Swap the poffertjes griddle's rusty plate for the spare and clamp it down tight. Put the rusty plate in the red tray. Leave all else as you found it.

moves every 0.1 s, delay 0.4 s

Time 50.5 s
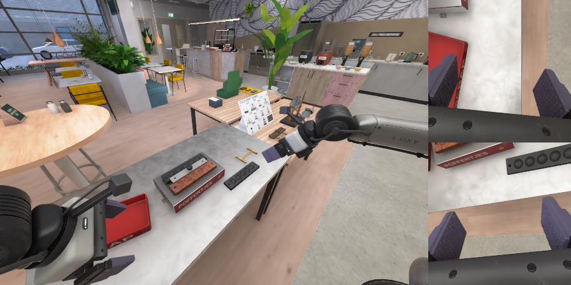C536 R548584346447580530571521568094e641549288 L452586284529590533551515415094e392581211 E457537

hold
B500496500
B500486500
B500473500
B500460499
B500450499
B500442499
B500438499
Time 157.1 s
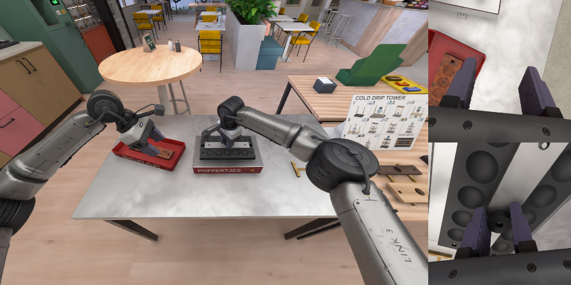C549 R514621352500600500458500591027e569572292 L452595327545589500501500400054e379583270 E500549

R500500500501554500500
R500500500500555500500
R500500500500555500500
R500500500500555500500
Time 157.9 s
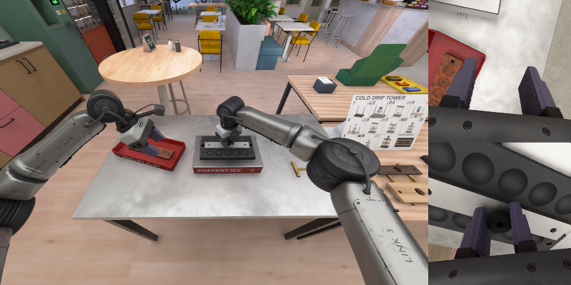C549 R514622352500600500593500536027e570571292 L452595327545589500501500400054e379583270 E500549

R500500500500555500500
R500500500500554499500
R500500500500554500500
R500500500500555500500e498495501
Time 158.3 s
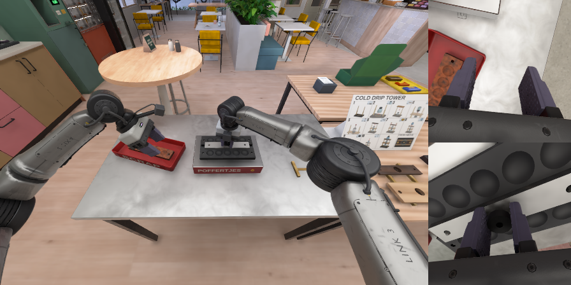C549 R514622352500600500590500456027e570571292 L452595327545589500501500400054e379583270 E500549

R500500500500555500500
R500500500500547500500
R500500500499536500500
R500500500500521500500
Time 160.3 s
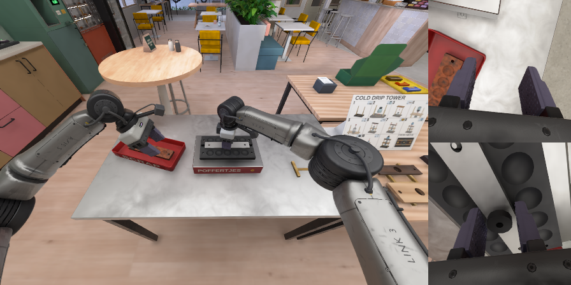C549 R514622352500600500477500403038e569569292 L452595327545589500501500400054e379583270 E500549

R500500500500446500500
R500500500500446500500
R500500500500445500500
R500500500500445499500
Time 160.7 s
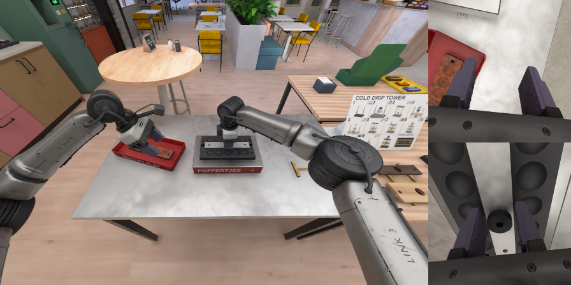C549 R514622352500600500526500403038e570570292 L452595327545589500501500400054e379583270 E500549

R500500500500445499500
R500500500500445500500
R500500500500445500500
R500500500500445500500
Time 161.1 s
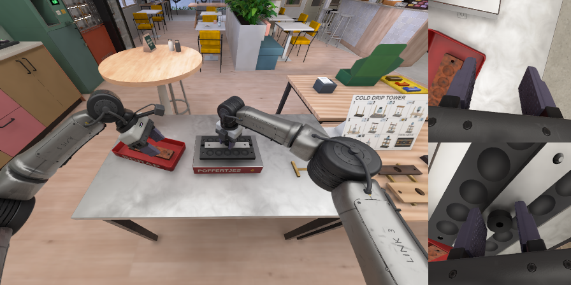C549 R514621352500600500588500453038e569571292 L452595327545589500501500400054e379583270 E500549

R500500500500445500500
R500500500500446500500
R500500500500446500500
R500500500500445500500
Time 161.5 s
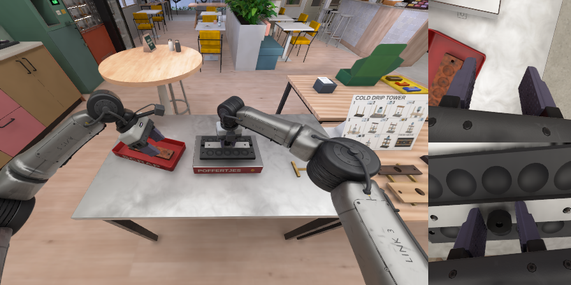C549 R514621352501600500595499532038e570571292 L452595327545589500501500400054e379583270 E500549

R500500500500445500500
R500500500500445500500
R500500500500445500500
R500500500500445500500
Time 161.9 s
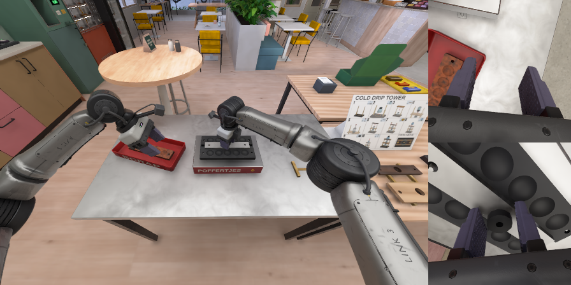C549 R514622352500600501542499591038e570572292 L452595327545589500501500400054e379583270 E500549

R500500500500446500500
R500500500500446500500
R500500500500445500500
R500500500500445499500
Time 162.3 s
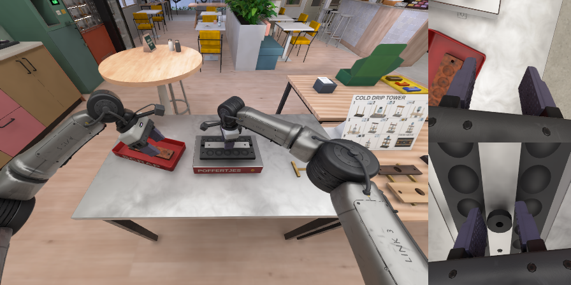C549 R514622352500600501462499592038e570572292 L452595327545589500501500400054e379583270 E500549

R500500500500445499500
R499500500500449500500
R500500500499459500500
R500501500500472500500
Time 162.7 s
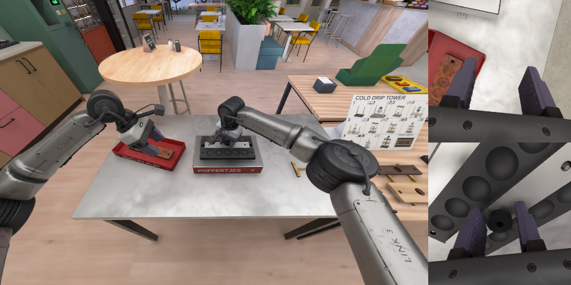C549 R514621352500600500406499535038e570573292 L452595327545589500501500400054e379583270 E500549

R500501500500486500500
hold
hold
R500499500500500500462
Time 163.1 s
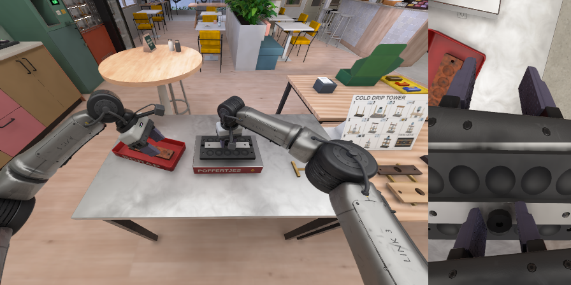C549 R514621352500600500405500469038e570573292 L452595327545589500501500400054e379583270 E500549

hold
hold
hold
hold
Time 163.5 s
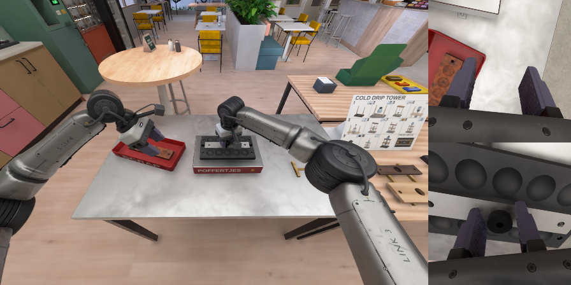C549 R514622352500600500408500462038e570573292 L452595327545589500501500400054e379583270 E500549

hold
hold
hold
R500500500500501500500
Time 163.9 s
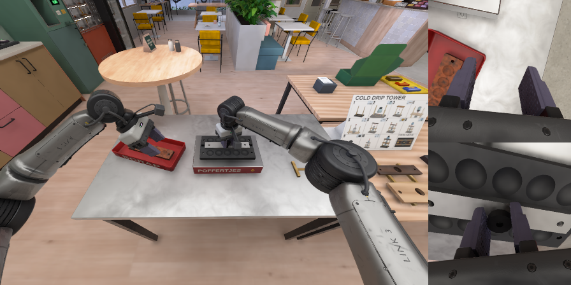C549 R514621352500600500408500462026e570573292 L452595327545589500501500400054e379583270 E500549

R500500500500510500500
R500500500500523500500
R500500500500537500500
R500500500500548500500
R500500500500553500500
R500500500500554500500e500496500 Le500500500
